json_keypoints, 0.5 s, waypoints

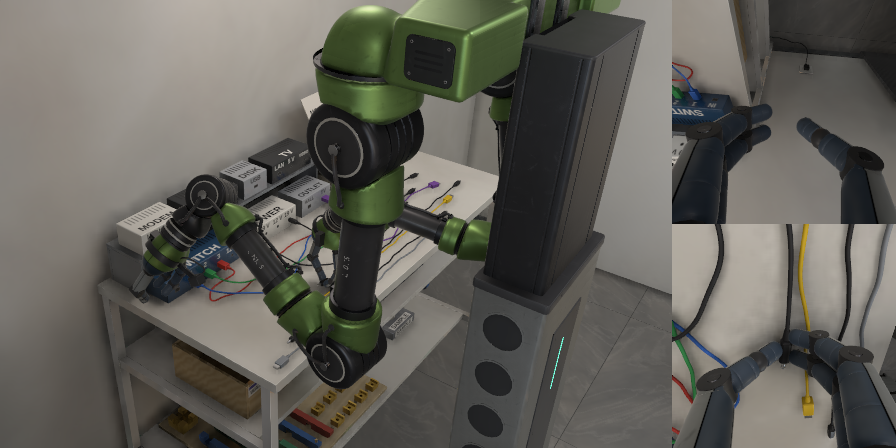R 406 -150 805, 0 8 -100, -100 2 0, 5, tips 0 -10 144, 12 13 146, -12 11 147. L 493 275 971, 43 -1 -90, 1 100 0, 24, tips 0 21 145, 12 -20 147, -12 -20 147. Base. Camera -386 951 1764, 49 -70 -51, -81 -59 3
{"right": {"points": [406.5, -159.4, 924.1, 419.0, -150.0, 804.5, 393.7, -149.6, 804.5], "thumb": [0.0, -10.3, 144.2], "index": [11.5, 13.0, 146.0], "middle": [-11.5, 11.3, 146.7]}, "left": {"points": [441.8, 275.9, 1079.5, 493.3, 297.1, 971.0, 492.9, 253.2, 971.1], "thumb": [0.0, 21.2, 145.3], "index": [11.5, -19.8, 146.8], "middle": [-11.5, -19.8, 146.8]}, "base": [0.0, 0.0, 0.000]}

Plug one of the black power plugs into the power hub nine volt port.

{"right": {"points": [467.6, -186.2, 954.4, 478.6, -179.0, 834.7, 461.8, -168.1, 835.5], "thumb": [0.0, 0.7, 139.7], "index": [11.5, 3.0, 142.0], "middle": [-11.5, 0.3, 141.7]}, "left": {"points": [441.2, 276.0, 1079.7, 492.8, 297.3, 971.3, 492.4, 253.3, 971.4], "thumb": [0.0, 20.8, 145.3], "index": [11.5, -20.1, 146.9], "middle": [-11.5, -20.1, 146.9]}, "base": [0.1, 0.0, 0.000]}
